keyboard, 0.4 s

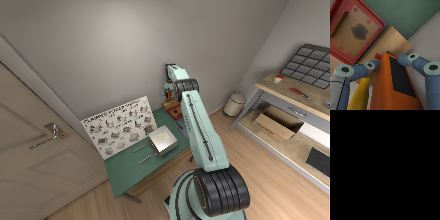R 39 627 755, 0 100 0, -72 0 70, 34, tips 0 -17 145, 29 15 146, -22 11 146. Base. Camera 769, 0 73 68, 100 0 0

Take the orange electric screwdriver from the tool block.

> r34 x15 index -1 1 0 middle 0 1 0
